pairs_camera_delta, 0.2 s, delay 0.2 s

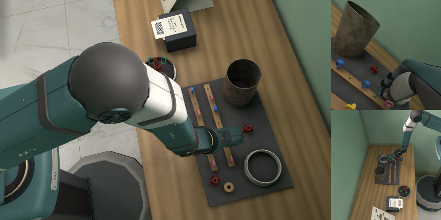R 182 96 884, 16 31 94, 97 -23 -9, 0, tips 14 41 124, 24 49 125, 6 53 125. Base. Camera 945, -8 -36 -93

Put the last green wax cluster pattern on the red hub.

position x=-25 y=-33 z=-7 rotation rx=+7.0 ry=-7.8 rz=+11.6 grip=+1 thumb thumb_x=+2 thumb_y=+5 thumb_z=-1 index index_x=+0 index_y=+1 index_z=+0 middle middle_x=+0 middle_y=-2 middle_z=-1 | base forward=+0 left=+0 turn_left=+0.0
